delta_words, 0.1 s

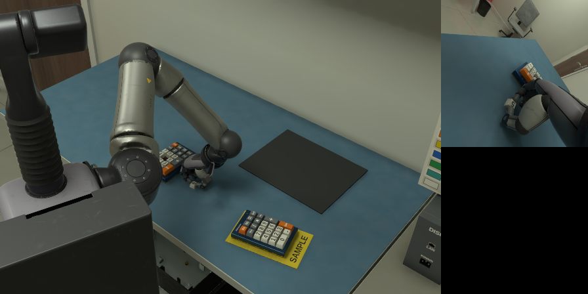R -63 985 1070, 0 100 0, -82 0 57, 5, tips 15 26 90, 15 51 91, 5 36 61, -8 34 54. Base. Camera 1787, 1 62 78, 100 -1 0

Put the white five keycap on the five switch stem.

R up 5 close 4t499503499i500498499m500500498r500500499 B500500500
